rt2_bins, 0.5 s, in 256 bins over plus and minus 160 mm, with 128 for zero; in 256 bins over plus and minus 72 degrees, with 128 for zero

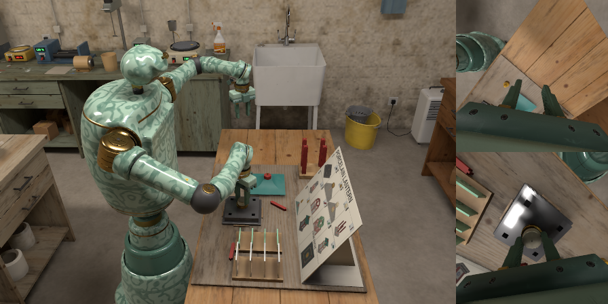R 421 -24 903, 0 0 -100, -81 59 0, 36. L 375 388 1065, 0 0 -100, 83 56 0, 41. Base. Camera 581 -1159 1839, -15 83 -53, 99 15 -4

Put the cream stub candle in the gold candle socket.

0 128 128 122 128 128 128 255 128 128 128 128 128 128 159 128 128 128
